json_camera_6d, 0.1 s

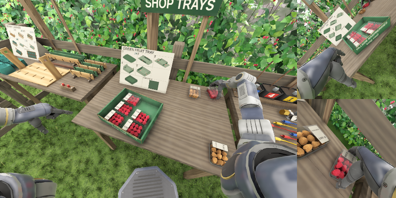R 511 -55 772, 0 66 75, 1 -75 66, 96, tips 16 -16 121, 21 112 120, 4 108 125, -13 109 121, -28 103 103. L -419 105 462, 9 57 82, -63 67 -40, 72, tips 15 12 123, 15 -105 124, 6 -44 75, -10 -40 67, -22 -39 60. Base. Head -6 49. Camera 579, 0 -66 -75
{"right": {"position": [0.511, -0.055, 0.772], "rotation": [-1.000, -0.010, 0.004, 0.010, -0.752, 0.659], "gripper": 0.096, "thumb": [0.016, -0.016, 0.121], "index": [0.021, 0.112, 0.120], "middle": [0.004, 0.108, 0.125], "ring": [-0.013, 0.109, 0.121], "little": [-0.028, 0.103, 0.103]}, "left": {"position": [-0.419, 0.105, 0.462], "rotation": [0.773, 0.477, -0.418, -0.629, 0.667, -0.400], "gripper": 0.072, "thumb": [0.015, 0.012, 0.123], "index": [0.015, -0.105, 0.124], "middle": [0.006, -0.044, 0.075], "ring": [-0.010, -0.040, 0.067], "little": [-0.022, -0.039, 0.060]}, "base": [0.000, 0.000, 0.000], "head": [-0.099, 0.849]}

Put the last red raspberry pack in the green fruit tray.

{"right": {"position": [0.511, -0.055, 0.772], "rotation": [-1.000, -0.010, 0.004, 0.010, -0.753, 0.658], "gripper": 0.094, "thumb": [0.015, -0.007, 0.123], "index": [0.021, 0.109, 0.122], "middle": [0.004, 0.103, 0.126], "ring": [-0.013, 0.107, 0.121], "little": [-0.028, 0.103, 0.102]}, "left": {"position": [-0.419, 0.105, 0.461], "rotation": [0.773, 0.477, -0.419, -0.629, 0.667, -0.400], "gripper": 0.072, "thumb": [0.015, 0.012, 0.123], "index": [0.015, -0.105, 0.124], "middle": [0.006, -0.044, 0.075], "ring": [-0.010, -0.041, 0.066], "little": [-0.021, -0.039, 0.059]}, "base": [0.000, 0.000, 0.000], "head": [-0.101, 0.848]}
